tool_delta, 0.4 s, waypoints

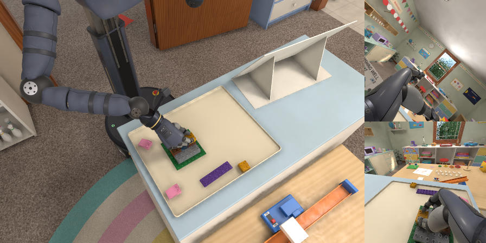R 3 784 445, 54 79 29, 48 -1 -88, 8, tips 17 28 124, 17 57 125, 7 45 63, -10 43 56, -22 42 51. L 179 378 793, -23 1 -97, -96 19 23, 96, tips 15 12 123, 21 -106 124, 4 -106 125, -13 -107 122, -28 -104 102. Camera 1662, -2 84 55, 100 3 0

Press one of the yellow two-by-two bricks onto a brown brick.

R502498498502500501513t498490500i498519500m500497508r500498508l501497506 L498497502500500500500
